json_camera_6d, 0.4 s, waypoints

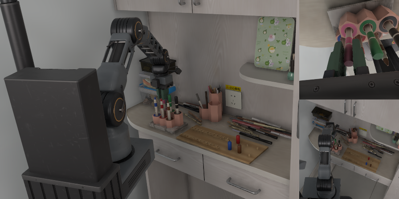R 63 -18 1696, 11 92 38, 71 19 -68, 15. Base. Camera 776, -11 -92 -38
{"arm": {"position": [0.063, -0.018, 1.696], "rotation": [0.699, -0.341, 0.629, 0.707, 0.193, -0.681], "gripper": 0.015}, "base": [0.000, 0.000, 0.000]}

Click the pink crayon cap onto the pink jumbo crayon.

{"arm": {"position": [0.063, -0.012, 1.699], "rotation": [0.705, -0.339, 0.623, 0.700, 0.195, -0.686], "gripper": 0.030}, "base": [0.000, 0.000, 0.000]}
